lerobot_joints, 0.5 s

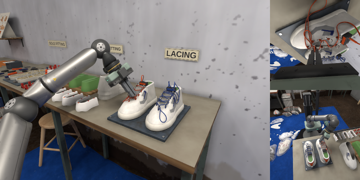R joints -55 68 -118 76 52 91 69, 593 18 112, 22 -53 -82, 92 -17 36, 3. Torso joints 244. Base. Camera 69 -349 374, 77 52 -36, 56 -83 0
{"j1.pos": -55.1, "j2.pos": 68.1, "j3.pos": -117.5, "j4.pos": 76.2, "j5.pos": 52.4, "j6.pos": 90.7, "j7.pos": 69.2, "grip.pos": 3, "t1.pos": 244.4, "forward.pos": 0.0, "left.pos": 0.0, "turn_left.pos": 0.0}

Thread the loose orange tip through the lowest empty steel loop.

{"j1.pos": -55.3, "j2.pos": 68.2, "j3.pos": -117.3, "j4.pos": 75.5, "j5.pos": 52.4, "j6.pos": 91.0, "j7.pos": 70.0, "grip.pos": 0, "t1.pos": 244.4, "forward.pos": 0.0, "left.pos": 0.0, "turn_left.pos": 0.0}
